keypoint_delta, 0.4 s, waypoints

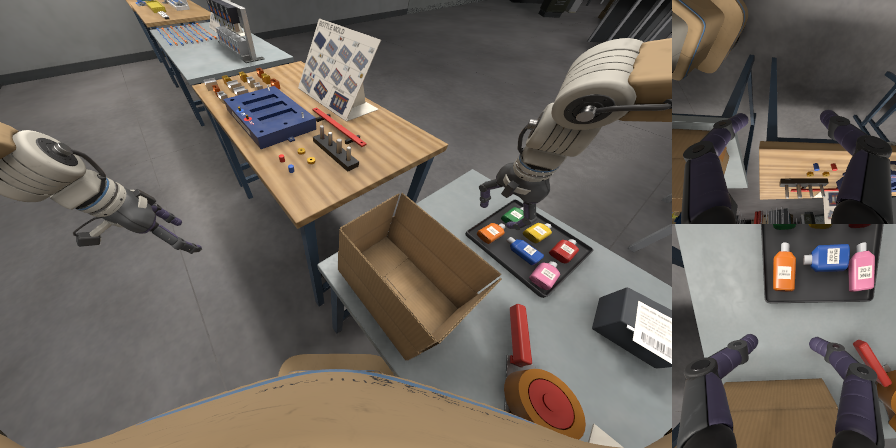R 389 409 350, 20 97 13, 49 1 -87, 56, tips 0 -37 146, 0 36 146. L -331 401 284, 19 95 24, -71 -4 70, 80, tips 0 48 146, 0 -48 147. Base. Head 0 52. Camera 591, 0 79 61, 100 0 0

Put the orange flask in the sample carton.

R568550548501500505503501496t500500500i500500500 L500500500498500503504500497t500500500i500500500 B500500500 E499500
